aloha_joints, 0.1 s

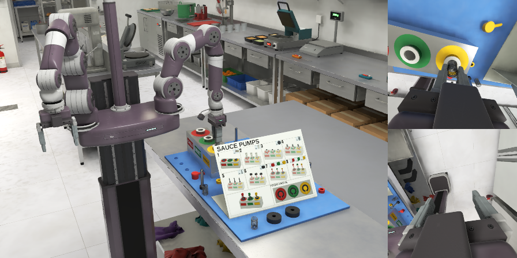R joints 22 6 6 114 0 54 -22, 359 -311 445, 0 0 -100, 0 -100 0, 94. L joints 97 20 43 119 -17 -2 10, 34 429 189, 1 1 -100, 100 0 1, 26. Torso joints 972. Base. Camera 1785 -412 1023, -86 35 -37, 40 92 -4
[1.690, 0.348, 0.747, 2.070, -0.293, -0.035, 0.171, 0.27, 0.391, 0.104, 0.110, 1.985, 0.000, 0.944, -0.391, 1.00, 0.972, 0.000, 0.000, 0.000]

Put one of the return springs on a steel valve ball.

[1.691, 0.343, 0.772, 2.053, -0.287, -0.036, 0.164, 0.19, 0.390, 0.104, 0.110, 1.985, 0.000, 0.944, -0.391, 1.00, 0.972, 0.000, 0.000, 0.000]
